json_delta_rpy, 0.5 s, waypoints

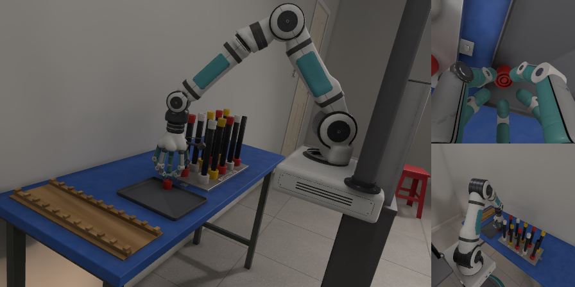R 529 182 64, -1 0 -100, 60 80 -1, 38, tips 0 -27 147, 26 -8 147, 16 22 146, -16 22 146, -25 -8 147. Base. Camera -24 1056 475, 40 -88 -26, -88 -45 17

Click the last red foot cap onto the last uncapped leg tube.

{"arm": {"position": {"x": 0.4, "y": 0.0, "z": -30.2}, "rotation": {"roll": 0.1, "pitch": -0.2, "yaw": 0.0}, "thumb": {"thumb_x": 0.0, "thumb_y": 0.2, "thumb_z": -0.2}, "index": {"index_x": -0.6, "index_y": -0.3, "index_z": 0.2}, "middle": {"middle_x": 0.0, "middle_y": -0.3, "middle_z": 0.1}, "little": {"little_x": 0.4, "little_y": 0.0, "little_z": -0.3}}, "base": {"forward": 0.0, "left": 0.2, "turn_left": 0.0}}
